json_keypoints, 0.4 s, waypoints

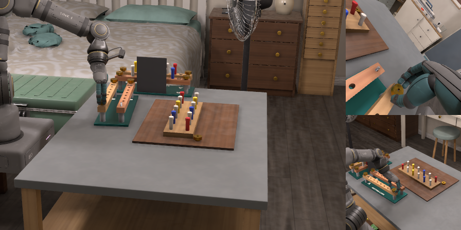R 373 86 83, 1 0 -100, 22 -97 0, 24, tips 13 20 105, 18 56 105, 4 57 105. Base. Camera 834 -1588 662, -13 93 -34, 99 15 2
{"arm": {"points": [372.1, 85.7, 203.0, 368.2, 107.5, 83.0, 378.1, 64.4, 83.0], "thumb": [12.6, 19.5, 104.7], "index": [18.1, 56.2, 105.2], "middle": [3.6, 56.6, 105.0]}, "base": [0.0, 0.0, 0.000]}

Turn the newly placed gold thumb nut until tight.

{"arm": {"points": [371.4, 87.8, 200.5, 350.0, 97.8, 80.4, 393.9, 79.0, 80.5], "thumb": [12.4, 18.4, 104.9], "index": [18.1, 57.8, 105.1], "middle": [3.6, 58.6, 104.9]}, "base": [0.0, 0.1, 0.000]}
